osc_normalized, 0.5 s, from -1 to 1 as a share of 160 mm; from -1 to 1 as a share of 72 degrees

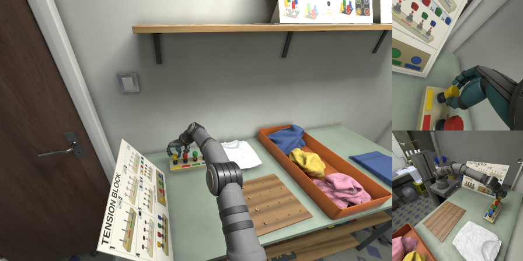R 675 72 893, 5 5 -100, 62 78 7, 30, tips 13 18 105, 21 61 106, 6 60 105. Base. Camera 26 135 1482, 80 -22 -56, -27 -96 0

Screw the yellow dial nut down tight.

[-0.001, 0.000, 0.004, -0.002, -0.002, 0.011, 0.78, 0.000, 0.034, 0.000, -0.003, -0.043, 0.000, 0.001, -0.030, 0.000, 0.000, 0.000, 0.000]
